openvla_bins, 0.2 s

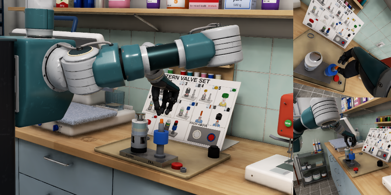R 53 46 1380, -3 98 22, 67 -14 72, 13, tips 15 32 124, 24 58 126, 6 62 125, -10 43 56, -22 41 51. Base. Camera 469, 4 -98 -17

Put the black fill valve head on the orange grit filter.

153 130 138 124 114 128 114 128 119 128 128 138 128 128 136 128 128 127 131 128 128 129 128 128 128
